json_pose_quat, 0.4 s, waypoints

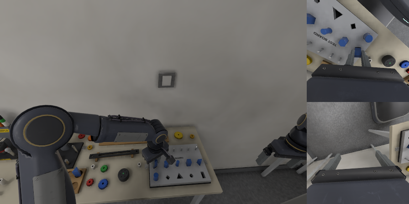R 268 -527 152, 0 0 -100, 19 98 0, 110. L 359 -47 71, 0 1 -100, -47 88 0, 20. Base. Camera 58 -10 658, 79 -7 -60, -9 -100 0
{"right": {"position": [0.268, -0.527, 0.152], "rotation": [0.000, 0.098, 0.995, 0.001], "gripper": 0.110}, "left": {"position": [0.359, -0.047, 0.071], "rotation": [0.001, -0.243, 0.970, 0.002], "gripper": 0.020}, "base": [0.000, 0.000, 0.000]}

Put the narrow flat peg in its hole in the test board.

{"right": {"position": [0.268, -0.527, 0.153]}, "left": {"position": [0.359, -0.046, 0.061], "gripper": 0.000}}
